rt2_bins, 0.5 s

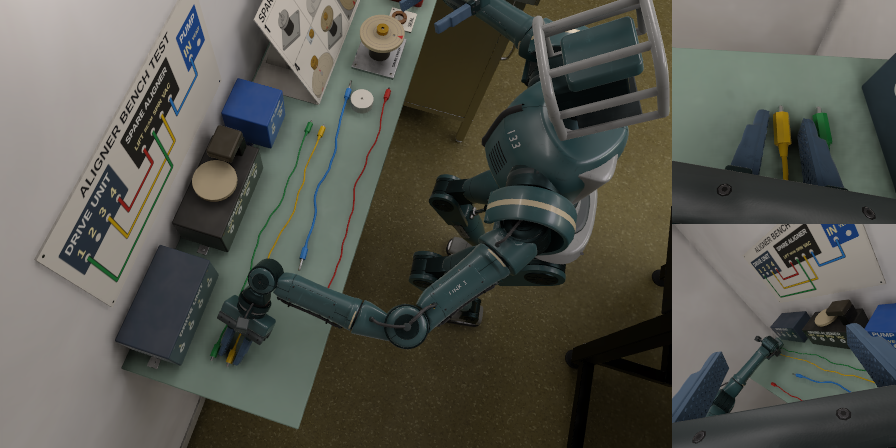R 371 -64 399, 62 77 -13, 68 -62 -39, 110. L 562 623 15, 17 76 -63, 97 -23 -1, 28. Base. Camera 312 725 1229, 10 -36 -93, -95 -30 2

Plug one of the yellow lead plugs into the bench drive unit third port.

0 128 128 128 128 128 128 0 128 128 129 128 128 128 255 128 128 128
